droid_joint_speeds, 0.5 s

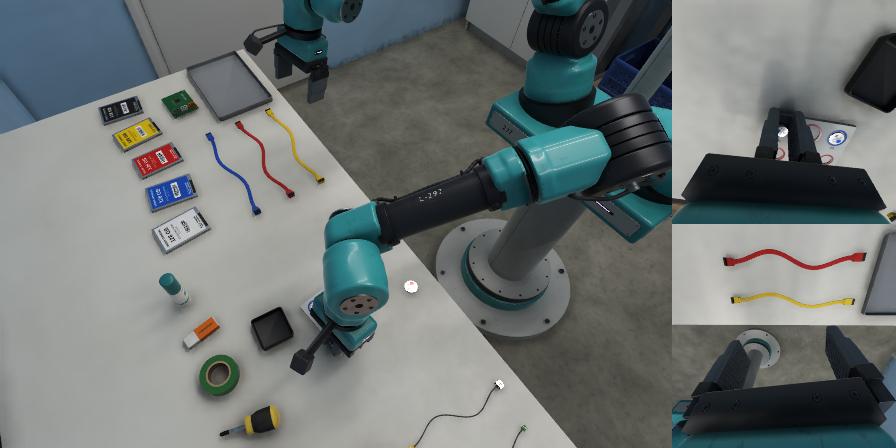R joints 1 29 95 -24 47 3, 662 -356 174, 18 3 -98, 16 -99 0, 94. L joints -14 70 50 -28 58 35, 859 92 22, 19 3 -98, 15 -99 0, 15. Camera 967 275 702, -29 -47 -83, -84 54 -1

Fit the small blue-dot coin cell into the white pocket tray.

[0.00, 0.00, 0.00, 0.00, 0.00, 0.00, 0.00, 0.00, 0.00, 0.00, 0.00, 0.00, 0.00, 0.68]
